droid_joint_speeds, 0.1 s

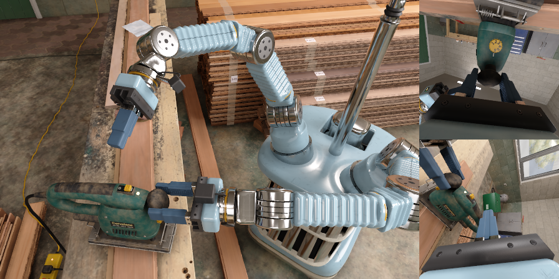R joints -18 19 -29 56 28 47 54, 692 -289 1008, 87 28 -40, 41 3 91, 0. L joints -3 59 61 56 -23 21 -38, 703 -186 909, 48 -87 -9, 87 49 0, 49. Torso joints 247. Camera 913 102 1438, -55 -42 -72, -60 80 -1

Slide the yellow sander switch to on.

[0.01, 0.00, 0.00, -0.02, 0.00, 0.02, 0.00, 1.00, 0.00, 0.00, 0.00, 0.00, 0.00, 0.00, 0.00, 0.59, 0.000]
